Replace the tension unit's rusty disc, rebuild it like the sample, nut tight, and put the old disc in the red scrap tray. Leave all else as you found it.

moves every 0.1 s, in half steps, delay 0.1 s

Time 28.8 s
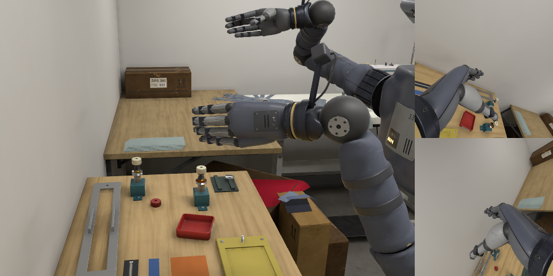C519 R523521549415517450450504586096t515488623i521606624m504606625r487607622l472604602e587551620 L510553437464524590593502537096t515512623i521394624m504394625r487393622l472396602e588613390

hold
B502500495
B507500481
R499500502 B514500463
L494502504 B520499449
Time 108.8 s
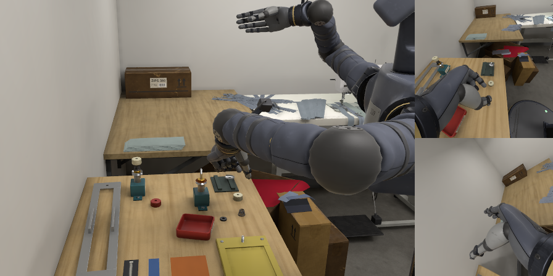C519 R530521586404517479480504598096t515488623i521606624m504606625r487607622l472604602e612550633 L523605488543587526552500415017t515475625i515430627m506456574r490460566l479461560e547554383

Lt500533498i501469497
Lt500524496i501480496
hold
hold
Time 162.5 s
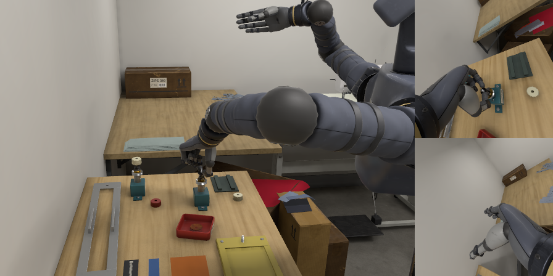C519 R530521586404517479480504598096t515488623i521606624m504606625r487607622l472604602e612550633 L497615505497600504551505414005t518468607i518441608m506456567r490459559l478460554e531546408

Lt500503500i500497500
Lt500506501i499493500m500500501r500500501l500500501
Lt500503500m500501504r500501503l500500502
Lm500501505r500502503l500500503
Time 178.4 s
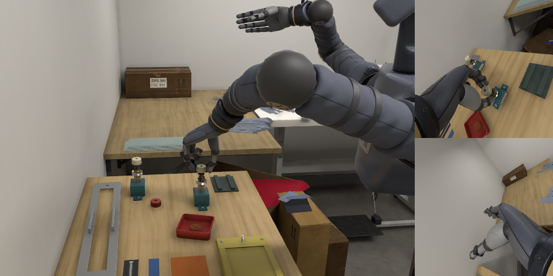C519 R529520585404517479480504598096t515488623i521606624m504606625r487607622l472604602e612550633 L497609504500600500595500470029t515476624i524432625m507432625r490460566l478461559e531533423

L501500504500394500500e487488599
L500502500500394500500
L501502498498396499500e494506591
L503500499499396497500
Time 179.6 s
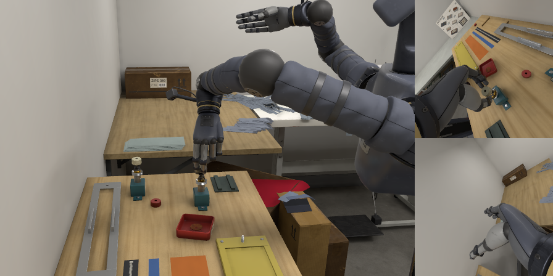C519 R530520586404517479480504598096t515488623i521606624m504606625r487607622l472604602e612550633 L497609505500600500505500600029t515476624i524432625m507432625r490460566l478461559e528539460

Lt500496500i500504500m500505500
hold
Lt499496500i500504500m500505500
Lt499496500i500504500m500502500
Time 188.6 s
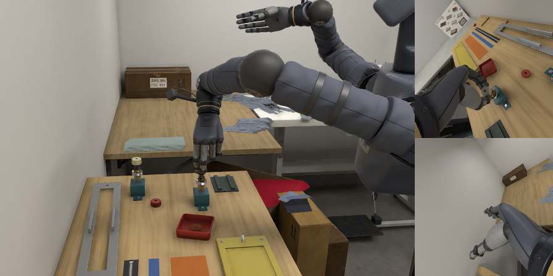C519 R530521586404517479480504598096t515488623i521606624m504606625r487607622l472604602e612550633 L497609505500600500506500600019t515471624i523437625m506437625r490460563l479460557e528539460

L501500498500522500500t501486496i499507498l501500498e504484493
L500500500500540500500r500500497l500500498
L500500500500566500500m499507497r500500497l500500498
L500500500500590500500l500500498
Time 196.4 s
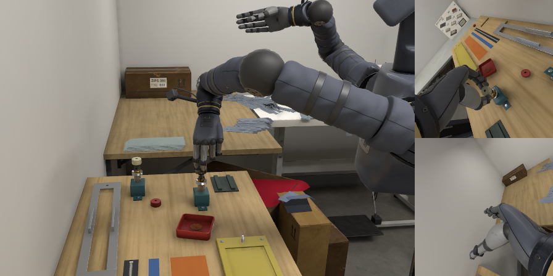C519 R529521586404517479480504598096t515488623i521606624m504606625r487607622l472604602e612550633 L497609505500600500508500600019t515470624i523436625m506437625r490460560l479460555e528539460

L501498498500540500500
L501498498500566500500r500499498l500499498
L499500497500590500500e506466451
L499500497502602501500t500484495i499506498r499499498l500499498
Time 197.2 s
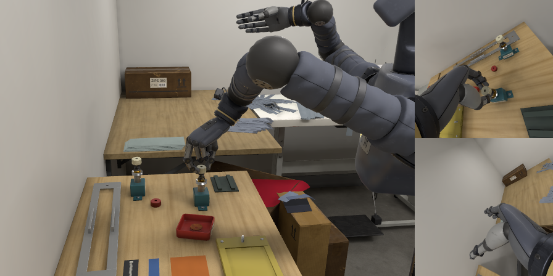C519 R530521586404517479480504598096t515488623i521606624m504606625r487607622l472604602e612550633 L497609505500600500598500520018t516470624i523436625m506437625r490458556l478458551e530531435

L498500499502604501500t500480493i499509497
L498500499502602501500e512522409
L500500500501598498500e517516427
L500500500501584498500e513512450
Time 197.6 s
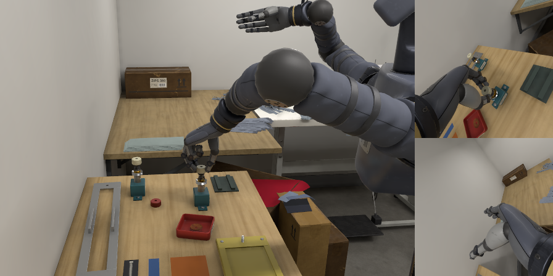C519 R529521586404517479480504598096t515488623i521606624m504606625r487607622l472604602e612550633 L497609504500600499584499445018t516469624i524436625m506437625r490457556l478458551e532534416

L499498502502570501500
L499500502502564501500
L499500502503562499500e496532482
L499500502500564500500
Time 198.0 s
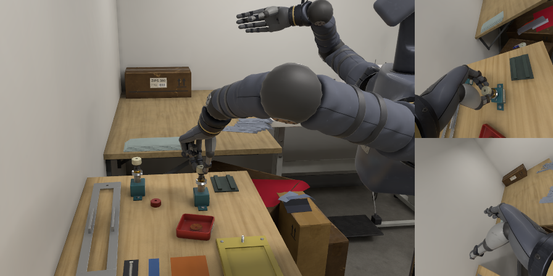C519 R529521586404517479480504598096t515488623i521606624m504606625r487607622l472604602e612550633 L497610504500600500546500411018t516469624i524436625m506437625r490457556l478458551e533539410

L499498502500566500500
L499500502500568500500
L499500502500578500500e478556520
L502500501500588500500
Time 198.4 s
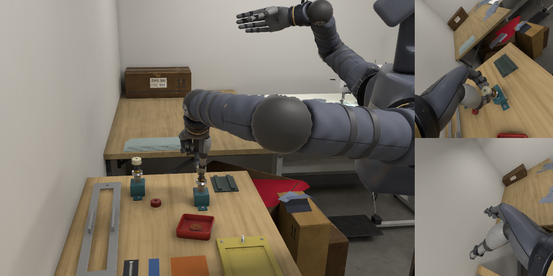C519 R530520586404517479480504598096t515488623i521606624m504606625r487607622l472604602e612550633 L497609504500600500495500400018t516469624i524436625m506437625r490457556l478458551e529552411

L501500503500598500500
L501500503498604499500e471530585
L502500501498606499500
L502500501498606499500
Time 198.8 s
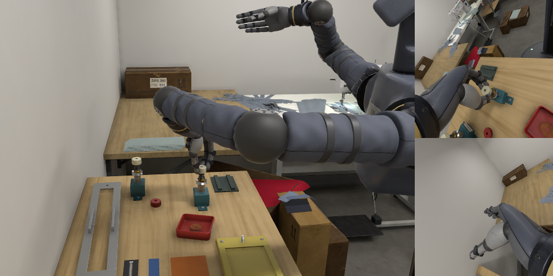C519 R529520586404517479480504598096t515488623i521606624m504606625r487607622l472604602e612550633 L497610504500600501427500431018t516469624i524436625m506437625r490457556l478458551e523560427

L502500501498606499500e488504614
L502500501497604501500
L504498499497572501500
hold
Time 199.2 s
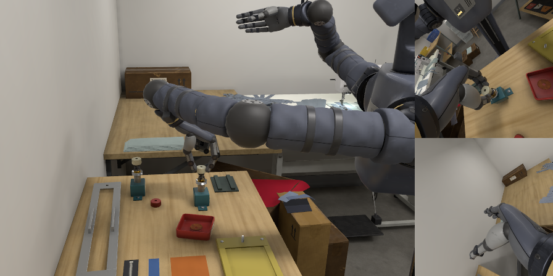C519 R529521586404517479480504598096t515488623i521606624m504606625r487607622l472604602e612550633 L497610505500600501400500494018t516470624i524436625m506437625r490457556l478458551e521561447

L503498499
hold
Lt499484495i499507498m499507497
L503498499497498501500t500493498i500503499m500503499
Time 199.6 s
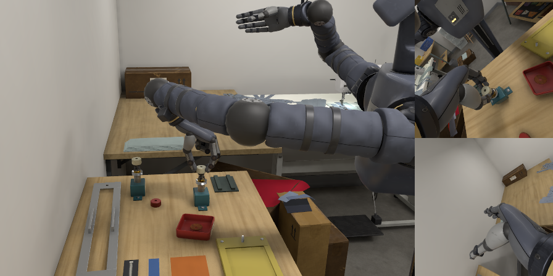C519 R529521586404517479480504598096t515488623i521606624m504606625r487607622l472604602e612550633 L497610505500600501400500496018t516470624i524436625m506437625r490457556l478458551e522561448

L503498499497494501500t500501500i500499500m500499500
L503498499498476499500t500502500i500498500m501498500
L501500498498456499500t500502500i500497500m500497500e499498460
L501500498500430500500t500501500i500497500m500497500
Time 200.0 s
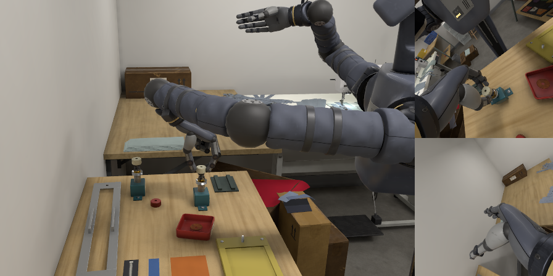C519 R530521586404517479480504598096t515488623i521606624m504606625r487607622l472604602e612550633 L497609505500600500403500478024t516473624i524434625m507435625r490457556l478458551e521561444

L501500498500408500500i500499500e505496405
L501500496500398500500
L501500498500396500500e524484394
L500498500502396501500t500501500m500499500r500501502l500501501
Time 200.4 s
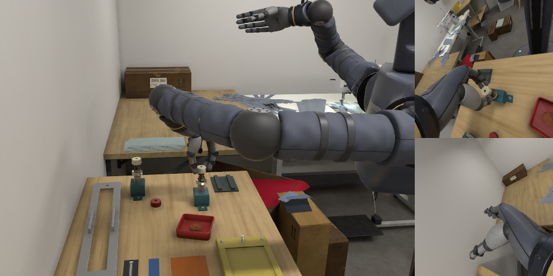C519 R529521586404517479480504598096t515488623i521606624m504606625r487607622l472604602e612550633 L497610505500600499443500418026t516474624i524433625m506433625r490457556l478458551e524559422

L500498500501396503500i500499500r500502504l500502503e532458418
L500498500502406501500t499501500m500499500r500501503l501502506
L501498498502418501500m500499500r500501506l500500504e527432469
L501500498500426500500i500499501l500500503
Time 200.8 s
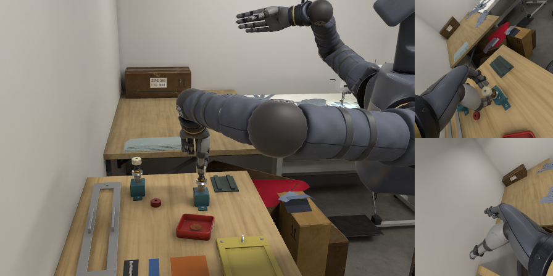C519 R530520586404517479480504598096t515488623i521606624m504606625r487607622l472604602e612550633 L497610504500600500511500401028t515475624i524432625m506432625r490459561l478460556e530548410

L500498500500432500500r500501505l500500502e522420510
L501500503500438500500r500500502
L502500501500440500500r500500502e516438527
L503500499500436500500l501500501e504476518
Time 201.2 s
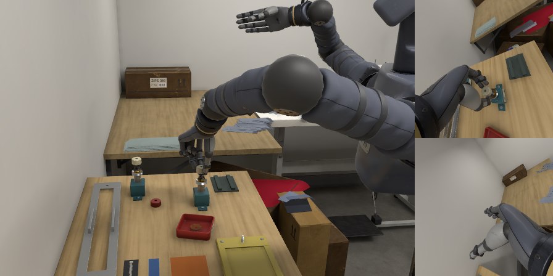C519 R530521586404517479480504598096t515488623i521606624m504606625r487607622l472604602e612550633 L497610505500600500556500417028t515475624i524431626m506431625r490460565l478460558e534532413

L500500500500430500500e489512513
L497500501500426500500e479528518
L497500501500416500500l500501501
L499500502500404500500
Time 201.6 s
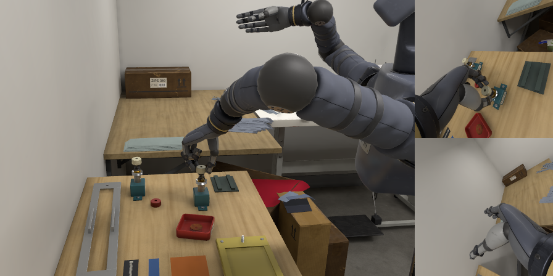C519 R529520585404517479480504598096t515488623i521606624m504606625r487607622l472604602e612550633 L497610504501600500592499461028t515475624i524431626m506431625r490460566l479460559e531535419

L499498502499398502500e486482590
L499500502500396500500
L500500500500394500500e492494597
L501500498498394499500
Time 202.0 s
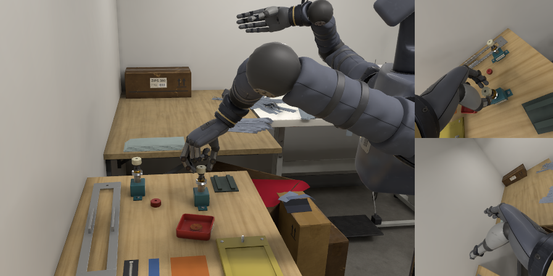C519 R530521586404517480480504598096t515488623i521606624m504606625r487607622l472604602e612550633 L497610505500600501592500538028t515475624i524431626m506431625r490460566l478461560e529533438

L500500500498396499500e495514587
L502502501499396497500e501514583
L502500501501396498500
L501498503500398500500e499530559
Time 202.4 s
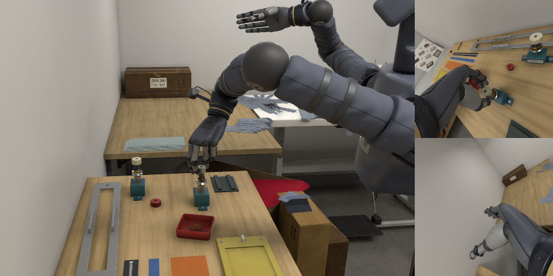C519 R530521586404517479480504598096t515488623i521606624m504606625r487607622l472604602e612550633 L497609505500600500537500593028t515475624i524431626m506431625r490460566l478461560e528536456

L500500500500428500500
L500500500500470500500
hold
L501500498
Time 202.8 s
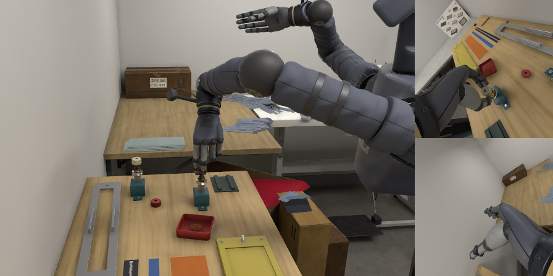C519 R529521586404517479480504598096t515488623i521606624m504606625r487607622l472604602e612550633 L497609505500600500504500600028t515475624i524431626m506431625r490460566l478461560e528540460

hold
hold
Lt500495500i500506500m500505500
hold
Lt500495500i500507499m500505500
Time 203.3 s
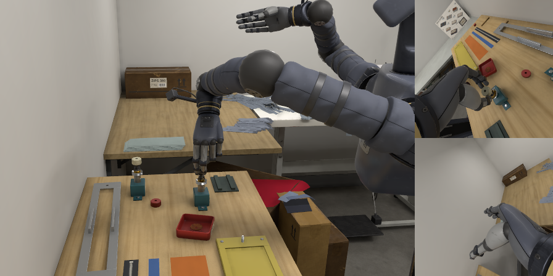C519 R530521586404517479480504598096t515488623i521606624m504606625r487607622l472604602e612550633 L497609505500600500505500600022t515472625i524436626m506435625r490460566l478461560e528540460

Lt500501500i500507500m500505500
Lt500499500i499502500m500501500
Lt501490497i498505498m500503498r500500499l500500499
Lt502480494i498508497m500506497r500500497l501500497
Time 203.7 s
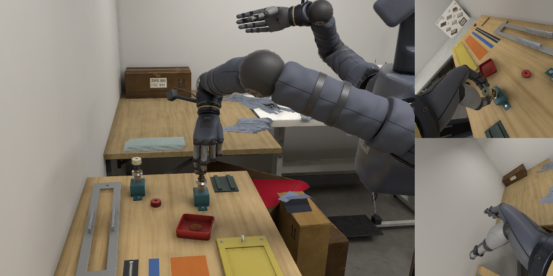C519 R530521586404517479480504598096t515488623i521606624m504606625r487607622l472604602e612550633 L497609504500600500505500600020t515472625i524438626m506437625r490460566l478461559e528539460

Lt502476492i498511496m499509496
Lt502478493r500500497l501499497
L501500498500504500500i498512496r500500497l501499497
L501500498500512500500r500500497
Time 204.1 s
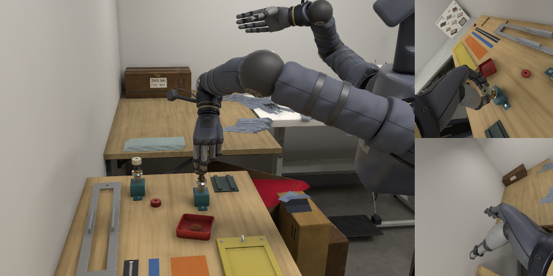C519 R529521586404517479480504598096t515488623i521606624m504606625r487607622l472604602e612550633 L497610505500600500506500600017t515470624i524438626m506438625r490460562l479460555e528539460

L501498498500526500500r500500497l500500498
L500500500500546500500
L500500500500574500500r500499497l500500498e504470463
L501500498500596500500
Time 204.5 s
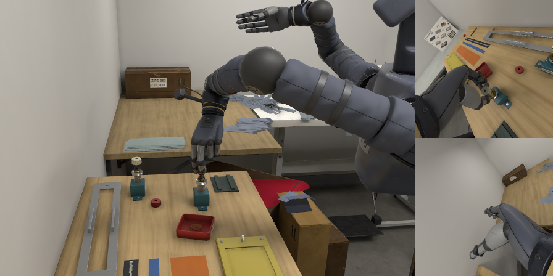C519 R530521586404517479480504598096t515488623i521606624m504606625r487607622l472604602e612550633 L497610505500600500542500591017t515470624i524438626m505438625r490460559l479460553e528536455

L501500498500604500500
L501500498500604500500r499499499l500499499e506476420
L501500498500604500500
L501500498501604498500e508498403
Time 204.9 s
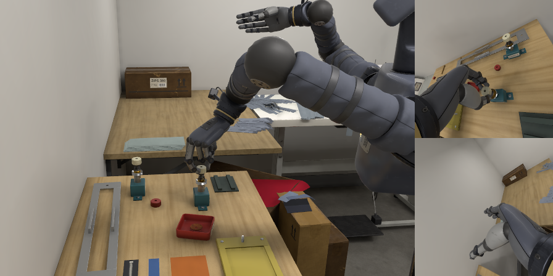C519 R530521586404517479480504598096t515488623i521606624m504606625r487607622l472604602e612550633 L497610505500600500594501533017t515470624i524438626m505438625r490458557l479459552e529531439

L498500499501604498500t501479493r500499499l500499499
L500500500502604501500e512516403
L501500498502600501500
L501500498500594500500e515516431
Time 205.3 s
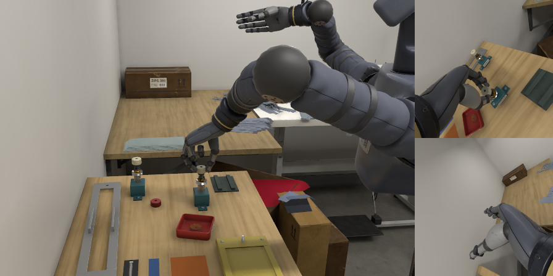C519 R530520586404517479480504598096t515488623i521606624m504606625r487607622l472604602e612550633 L497610505500600499590500456017t515470624i524438626m505437625r490458556l478458551e532534418

L498500499501580498500e512508458
L498500499503566499500
L498500499503562499500
L498500499500562500500e494536481
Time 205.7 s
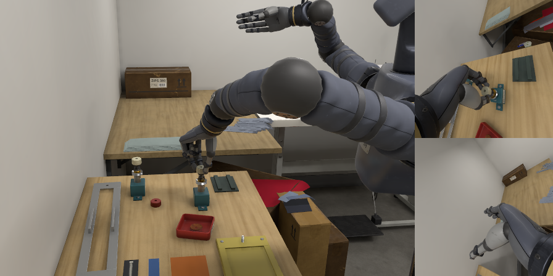C519 R530521586404517479480504598096t515488623i521606624m504606625r487607622l472604602e612550633 L497610505500600500553500415017t514470624i524438626m505437625r490458556l478458551e533538410

L498500499500562500500
L500500500500564500500
L498500499500570500500
L498500499500580500500e477558524
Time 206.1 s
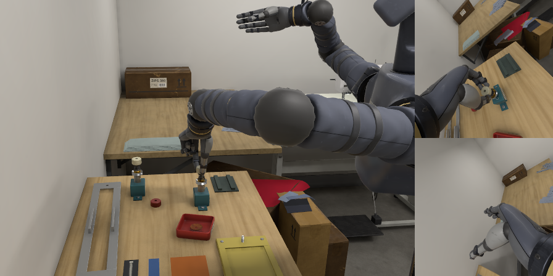C519 R530521586404517479480504598096t515488623i521606624m504606625r487607622l472604602e612550633 L497610504500600500507500400017t515470624i524438626m505437625r490458556l478458551e529551409

L500500500500588500500
L500500500500598500500e470540568
L500500500500604500500
L500500500500606500500e476516602
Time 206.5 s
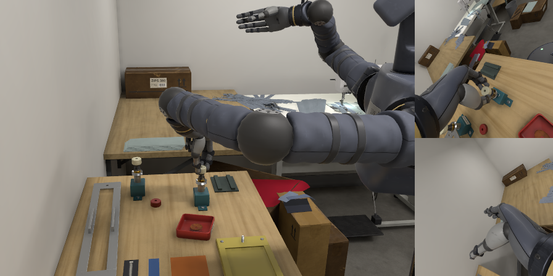C519 R529521586404517479480504598096t515488623i521606624m504606625r487607622l472604602e612550633 L497610504500600500439500421017t515470624i524438626m505437625r490458556l478458551e524560423

L500500500499606502500
L499500502499606502500
L500500500497598501500e498496603
L502500501497560501500
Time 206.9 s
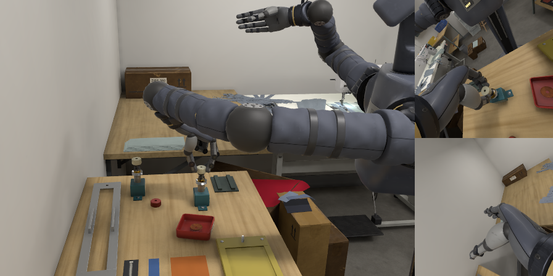C519 R529521586404517479480504598096t515488623i521606624m504606625r487607622l472604602e612550633 L497610504501600501401501487017t515470624i524438626m505437625r490458556l478458551e521561445

L502500501497522501500
hold
hold
L502498501497494501500t501484495i498509497m500506498r500499500
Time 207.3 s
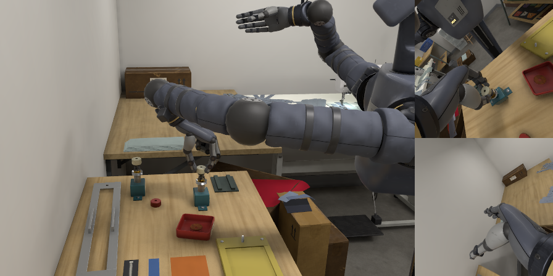C519 R529521586404517479480504598096t515488623i521606624m504606625r487607622l472604602e612550633 L497610504501600501400501497017t515470624i524438626m505438625r490458556l478458551e522561448

L502500501497488501500t500494499i499503499m500502499r500499500
L500500500499472502500t500501500i500499500m500499500r500501500
L500500500499450502500t500502500i500498500m500498500r500501500
L500500500499424502500t500503500i500497500m500497500e501496422
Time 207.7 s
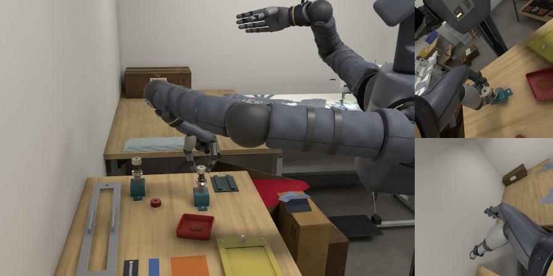C519 R530521586404517479480504598096t515488623i521606624m504606625r487607622l472604602e612550633 L497610505501600500403501475021t514473625i524436626m505436625r490458556l478458551e521562443

L500500500499406502500t501503500i500496500m500496500
L499500497500398500500t501503500i500495500r500500503l500502504e515490395
L499500497500394500500t501501500r500501504l500501503
L501498498502394501500m501499501r500501507l501502505e527470408
